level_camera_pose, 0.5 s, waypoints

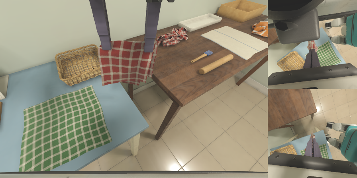R 41 177 290, 0 100 0, 2 0 -100, 3. L -75 168 288, 0 100 0, 3 0 -100, 2. Base. Head 0 52. Camera 1297, 0 79 61, 100 0 0
R510544323500600500502500400003 L481542322500600500503500400002 B500500500 E500500

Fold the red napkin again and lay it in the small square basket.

R511544322500600500502500400005 L482542322500600500503500400000 B502500523 E499500
